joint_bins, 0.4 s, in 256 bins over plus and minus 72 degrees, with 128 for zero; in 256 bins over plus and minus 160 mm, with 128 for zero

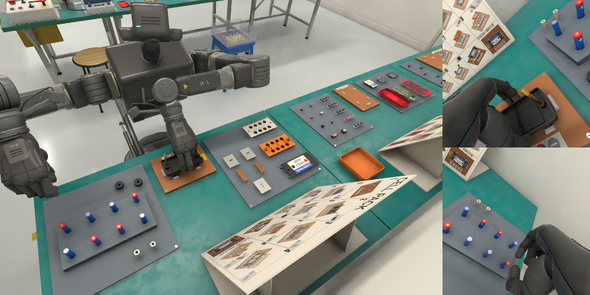R joints 140 73 -80 104 88 -93 31, 524 -381 148, 0 0 -100, 100 0 0, 4, tips 18 33 106, 18 61 108, 6 43 74, -10 41 66, -21 39 59. L joints 131 9 -88 106 74 -94 97, 503 -66 35, 0 0 -100, -100 0 0, 57, tips 15 -10 124, 24 -82 125, 6 -83 125, -10 -43 56, -22 -42 51. Torso joints 72. Base. Camera 960 -217 639, -55 37 -75, 50 86 5

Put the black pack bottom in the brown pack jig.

128 128 128 128 128 128 128 12 128 128 128 128 128 128 128 128 128 128 128 128 128 128 128 127 127 127 128 127 128 129 112 128 128 128 128 128 128 128 128 128 128 128 128 128 128 128 128 128 128 128
